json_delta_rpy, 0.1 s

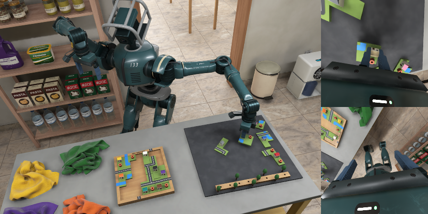R 350 -42 405, 0 0 -100, 0 -100 0, 110. L 81 706 45, 0 -1 -100, -100 -3 0, 21. Base. Camera 1008 798 1090, -60 -40 -69, -49 87 -8

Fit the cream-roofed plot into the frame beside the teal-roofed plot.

{"left": {"position": {"x": 3.4, "y": -2.6, "z": 14.5}, "grip": 0.00}}
